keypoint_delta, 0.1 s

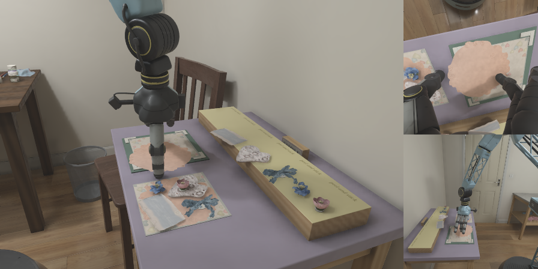R -103 340 641, -2 99 12, -11 -12 99, 116, tips 0 -71 176, 30 125 157, 0 68 178, -30 123 158. Base. Camera 373, 0 42 91, 100 -1 0

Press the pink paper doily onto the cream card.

R499500504502499494501501503t500500499i500500500m500501500r500501499 B500500500
